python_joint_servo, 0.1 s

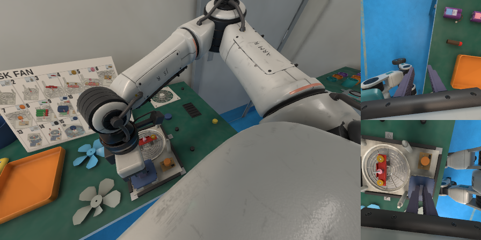R joints 111 24 -106 123 -78 74 20, 322 -62 57, 0 0 -100, -96 27 0, 11. L joints 107 80 -87 130 105 -103 -38, 316 327 135, 0 0 -100, 100 1 0, 40. Torso joints 274. Base. Head -42 46. Camera 130 -54 445, 52 -46 -72, -67 -74 0
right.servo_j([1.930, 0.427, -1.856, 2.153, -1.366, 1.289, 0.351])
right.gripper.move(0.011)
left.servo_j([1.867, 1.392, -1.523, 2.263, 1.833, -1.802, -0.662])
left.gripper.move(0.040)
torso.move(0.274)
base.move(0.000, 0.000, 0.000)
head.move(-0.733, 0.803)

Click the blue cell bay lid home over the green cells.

right.servo_j([1.920, 0.427, -1.865, 2.153, -1.381, 1.282, 0.352])
right.gripper.move(0.000)
